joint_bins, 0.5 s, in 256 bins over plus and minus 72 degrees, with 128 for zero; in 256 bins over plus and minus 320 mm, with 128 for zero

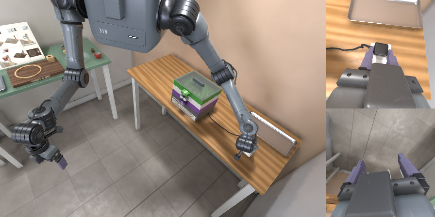R joints 16 -3 -11 84 -1 -100 13, 516 -147 159, 0 0 -100, 0 -100 0, 94. L joints -25 38 26 67 -36 -85 150, 66 730 77, -61 42 -67, 61 79 -6, 39. Torso joints 741. Base. Camera 718 346 876, -67 -14 -73, -28 96 7

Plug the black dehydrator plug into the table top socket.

128 128 128 128 128 128 128 255 131 128 123 122 143 131 123 80 128 128 128 128
